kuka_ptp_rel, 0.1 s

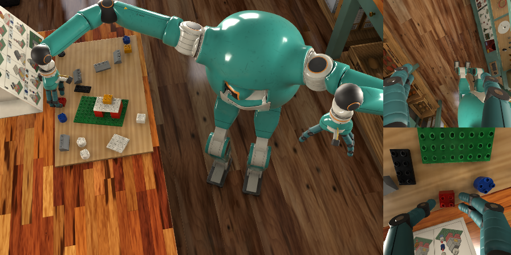R joints -40 91 61 75 102 -85 -34, 317 -701 844, 4 1 -100, 98 18 4, 43, tips 0 -31 145, 12 30 146, -12 30 146. L joints 105 95 -33 121 -58 115 -27, 371 296 1032, 1 0 -100, 0 -100 0, 126, tips 0 75 145, 12 -74 147, -12 -74 147. Torso joints 348. Base. Camera 1152 112 2158, -53 -17 -83, -29 96 -1

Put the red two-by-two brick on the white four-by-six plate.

R: PTP_REL {A1 0.14, A2 0.04, A3 -0.62, A4 0.03, A5 0.11, A6 0.48, A7 -0.02}
R: GRIP(43.3)
